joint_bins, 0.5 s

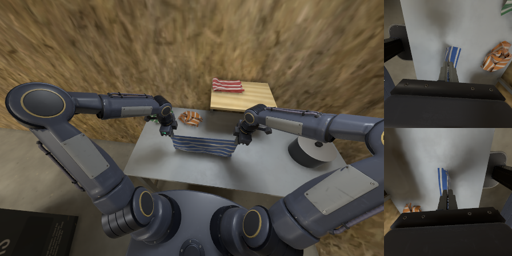R joints 18 28 33 110 -41 54 -52, 433 -172 214, 6 6 -100, -100 0 -6, 2. L joints 24 28 39 111 -44 55 -49, 431 178 214, 7 -5 -100, 100 0 7, 2. Torso joints 584. Base. Head 8 52. Camera 47 11 791, 61 9 -79, 14 -99 0

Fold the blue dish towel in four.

127 123 117 166 109 96 152 0 134 125 125 165 107 99 153 0 128 128 128 128 128 128
